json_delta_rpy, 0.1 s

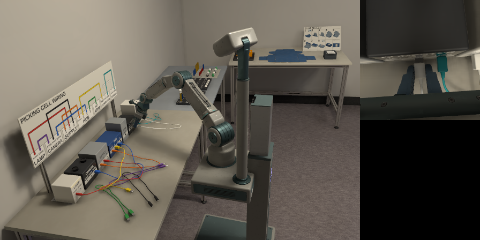R 709 -241 49, 45 4 -89, 10 -99 1, 19. Base. Camera -282 1405 980, 34 -83 -44, -94 -34 -8

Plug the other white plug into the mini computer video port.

{"arm": {"position": {"x": 3.3, "y": 0.2, "z": -0.3}, "grip": 0.00}}
